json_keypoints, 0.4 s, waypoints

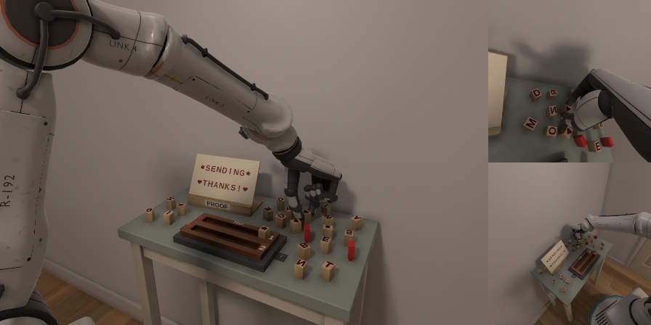R 682 57 853, 0 0 -100, 99 -15 0, 6, tips 21 46 177, 22 85 178, 9 61 101, -14 57 90, -30 57 81. Base. Camera 115 -397 1238, 60 73 -33, 77 -64 -3
{"arm": {"points": [681.5, 57.5, 973.1, 669.0, 59.2, 853.1, 695.0, 55.3, 853.2], "thumb": [21.2, 45.7, 176.7], "index": [22.0, 85.2, 178.4], "middle": [9.3, 61.2, 101.2], "ring": [-13.7, 57.1, 89.7], "little": [-30.1, 56.6, 80.7]}, "base": [0.0, 0.0, 0.000]}

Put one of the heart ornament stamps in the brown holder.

{"arm": {"points": [675.7, 56.2, 993.5, 665.5, 57.1, 873.5, 685.4, 54.6, 873.5], "thumb": [22.2, 58.0, 173.6], "index": [23.2, 74.2, 175.3], "middle": [9.3, 61.7, 94.8], "ring": [-14.2, 58.5, 83.6], "little": [-29.8, 57.8, 76.8]}}
